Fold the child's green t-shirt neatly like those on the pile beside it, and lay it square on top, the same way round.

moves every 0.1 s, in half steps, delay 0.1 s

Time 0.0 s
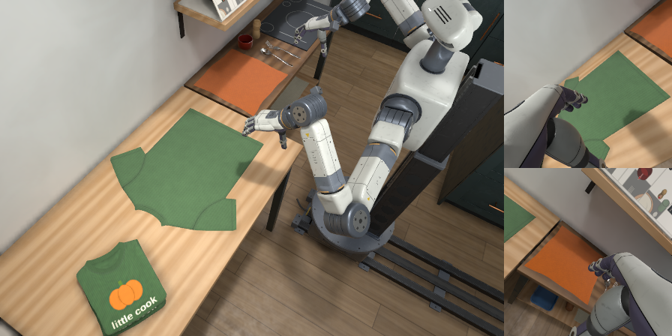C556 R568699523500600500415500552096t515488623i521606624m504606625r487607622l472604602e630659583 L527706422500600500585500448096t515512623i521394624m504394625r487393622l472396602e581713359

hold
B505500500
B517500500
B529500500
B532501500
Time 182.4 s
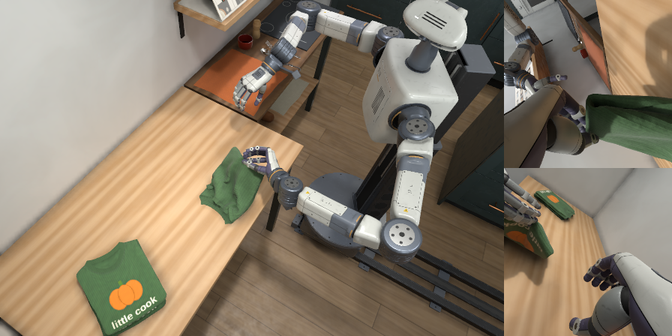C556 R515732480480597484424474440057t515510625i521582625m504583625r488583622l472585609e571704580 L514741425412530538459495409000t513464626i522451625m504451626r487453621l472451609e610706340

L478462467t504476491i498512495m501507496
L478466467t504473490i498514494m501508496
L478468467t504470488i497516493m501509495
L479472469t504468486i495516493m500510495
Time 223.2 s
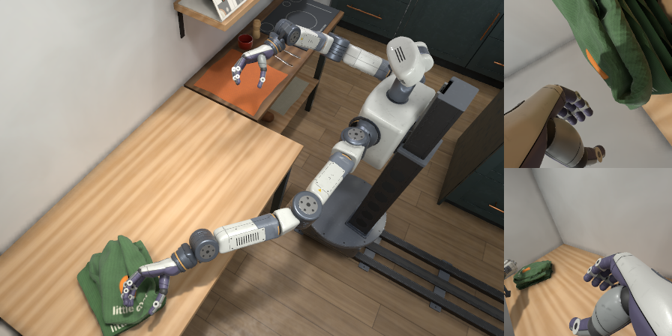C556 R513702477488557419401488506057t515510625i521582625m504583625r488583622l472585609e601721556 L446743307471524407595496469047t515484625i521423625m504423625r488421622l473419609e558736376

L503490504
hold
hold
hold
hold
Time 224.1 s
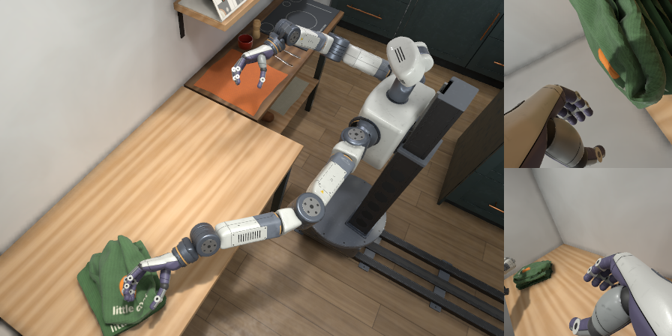C556 R513702477488557419401488506057t515510625i521582625m504583625r488583622l472585609e601721556 L447739310471530409595499470047t515484625i521423625m504423625r488421622l473419609e558736375

L502472522518496501500
L502472524521496503500
L502470524523496502500
L502468526525496502500
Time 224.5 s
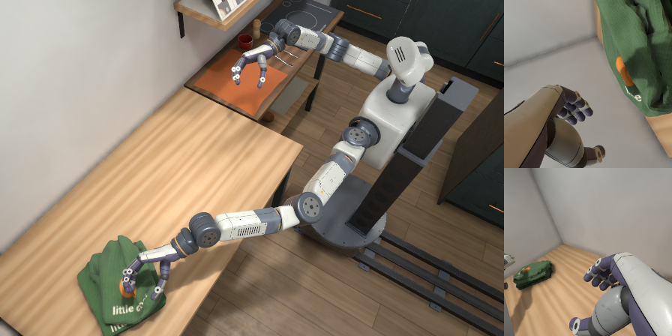C556 R513702477488557419401488506057t515510625i521582625m504583625r488583622l472585609e601721556 L447734314473541413596503472047t515484625i521423625m504423625r488421622l473419609e556736377

L503466528525496502500
L503466530527496504500
L504468534527496504500
L502468534527496504500
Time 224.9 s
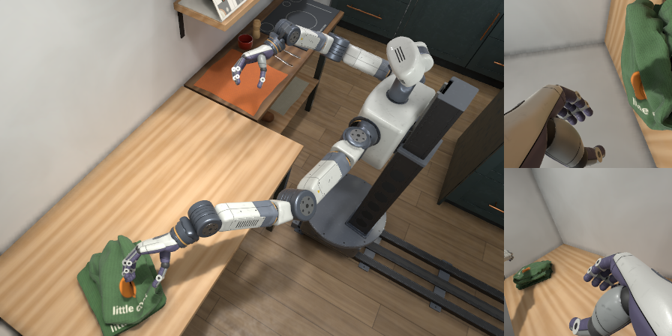C556 R513702477488557419401488506057t515510625i521582625m504583625r488583622l472585609e601721556 L448728321474556422596510475047t515484625i521423625m504423625r488421622l473419609e552735380

L502468536529494501500
L502472536529494501500
L502474538527496504500
L504476536527496504500
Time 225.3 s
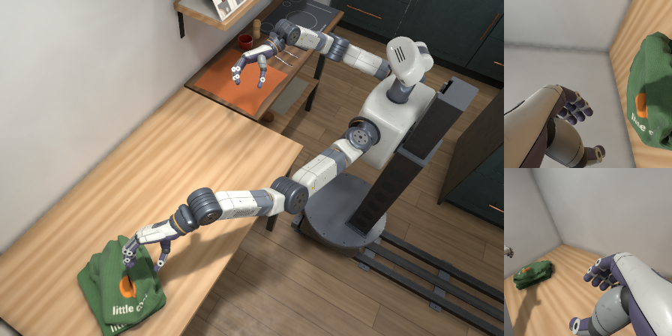C556 R513702477488557419401488506057t515510625i521582625m504583625r488583622l472585609e601721556 L449722329475571434597516481047t515484625i521423625m504423625r488421622l473419609e546732387

L504478534525496502500
L502478536525496502500
L502482534523496502500
L501484532523496502500e495480507
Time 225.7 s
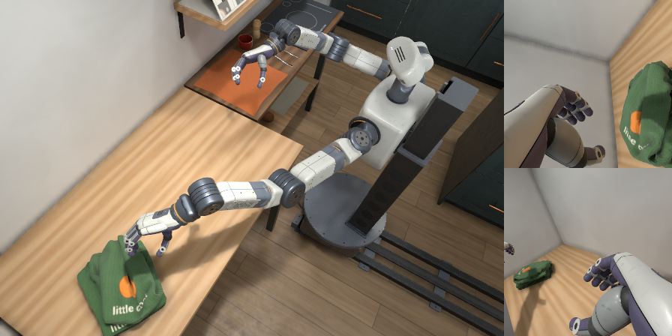C556 R513702477488557419401488506057t515510625i521582625m504583625r488583622l472585609e601721556 L449718337475581447597521487047t515484625i521423625m504423625r488421622l473419609e543728391

L501486528520496501500e499480506
L502486526518496501500
L502488524516498501500
L501492520512498502500
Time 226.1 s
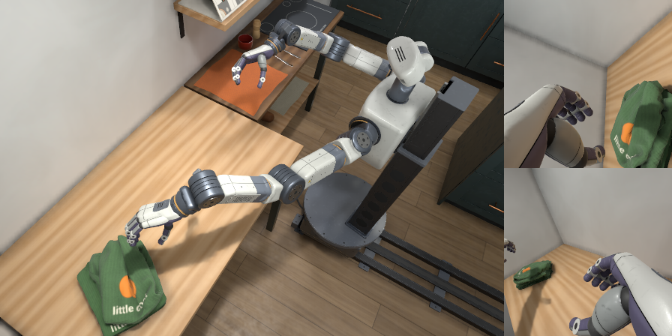C556 R513702477488557419401488506057t515510625i521582625m504583625r488583622l472585609e601721556 L450715344476588460597523493047t515484625i521423625m504423625r488421622l473419609e542724392

L500494510508498501500
hold
hold
hold
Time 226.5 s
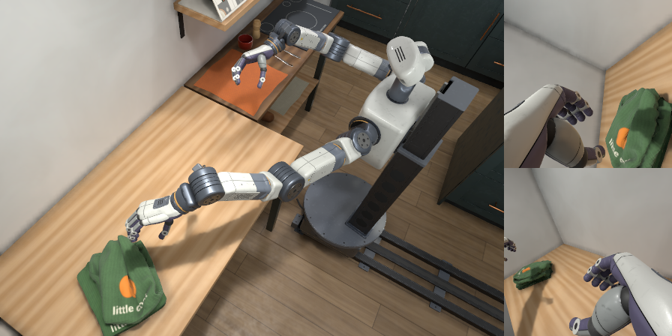C556 R513702477488557419401488506057t515510625i521582625m504583625r488583622l472585609e601721556 L450714345476590463597524495047t515484625i521423625m504423625r488421622l473419609e541723393

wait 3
L498500502500502500500
L495498505498504502500
L489496508497508507500
L484494513497510509500
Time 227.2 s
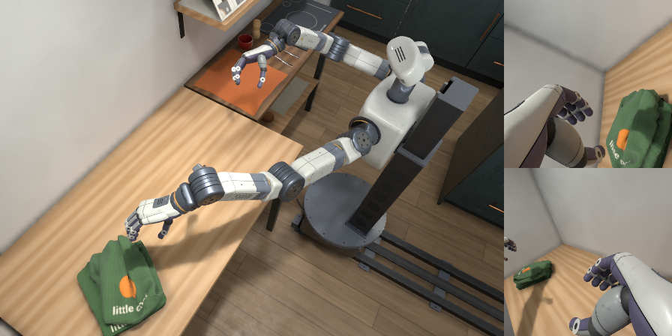C556 R513702477488557419401488506057t515510625i521582625m504583625r488583622l472585609e601721556 L449714346473589462596526492047t515484625i521423625m504423625r488421622l473419609e541724393

L477490518498514511500
L469486523494518513500
L466484528493522517500e503504495
L463482531493522521500e503506493
